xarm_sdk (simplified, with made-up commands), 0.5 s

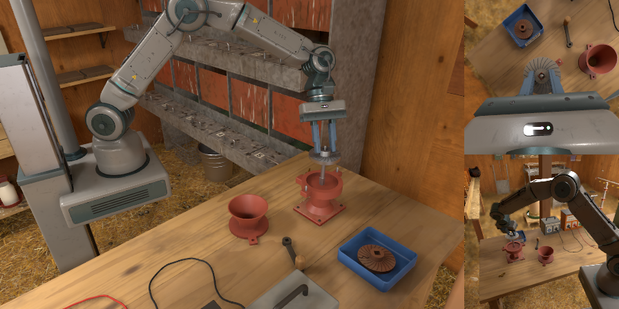R 535 -375 205, -17 -43 -89, -92 38 -1, 29. Base. Camera -3 -961 638, 36 79 -50, 89 -45 -6
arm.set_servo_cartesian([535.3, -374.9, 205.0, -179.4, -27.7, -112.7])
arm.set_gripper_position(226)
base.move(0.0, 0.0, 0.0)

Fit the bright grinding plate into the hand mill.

arm.set_servo_cartesian([535.1, -374.1, 151.4, -179.5, -27.8, -112.7])
arm.set_gripper_position(145)
base.move(0.1, 0.0, 0.0)
